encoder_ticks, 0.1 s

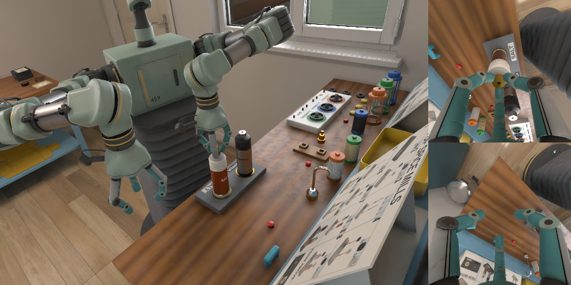R joints 105 44 -89 94 -123 124 71, 516 -260 235, 0 0 -100, -43 90 0, 60, tips 0 -38 146, 33 19 146, -33 19 146. L joints 112 12 -102 103 -100 95 -94, 430 -7 195, 1 1 -100, -88 -47 -1, 19, tips 0 16 146, 15 -10 146, -16 -10 146. Torso joints 323. Base. Camera 1023 -326 680, -73 39 -56, 54 84 -11
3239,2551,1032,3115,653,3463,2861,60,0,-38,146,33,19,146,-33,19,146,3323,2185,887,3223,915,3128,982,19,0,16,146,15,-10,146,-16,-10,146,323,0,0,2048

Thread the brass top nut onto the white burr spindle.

3239,2551,1032,3115,653,3463,2861,61,0,-38,146,33,19,146,-33,19,146,3337,2187,870,3232,931,3100,566,4,0,6,142,2,-1,139,-2,-4,140,323,0,0,2048
